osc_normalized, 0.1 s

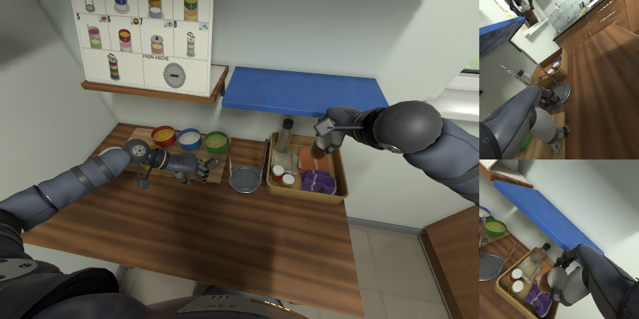R 492 -160 346, 20 3 -98, 97 13 20, 38, tips 15 14 124, 24 67 125, 6 68 125, -10 43 56, -22 42 51. L 458 218 113, 6 -17 -98, -29 94 -18, 40, tips 15 -20 125, 21 -75 125, 4 -75 125, -13 -75 122, -28 -77 109. Base. Head 8 52. Camera 124 10 698, 61 9 -79, 14 -99 0

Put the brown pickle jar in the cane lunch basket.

[-0.003, 0.008, -0.084, -0.003, 0.009, 0.004, 0.51, 0.000, 0.000, 0.000, 0.000, 0.000, 0.000, 0.000, 0.000, 0.000, 0.000, 0.000, 0.000, 0.000, 0.000, 0.000, 0.000, 0.000, 0.000, 0.000, 0.000, 0.000, 0.16, 0.000, 0.000, 0.000, 0.000, 0.000, 0.000, 0.000, 0.000, 0.000, 0.000, 0.000, 0.000, 0.000, 0.000, 0.000, 0.000, 0.000, 0.000, 0.000, 0.000]
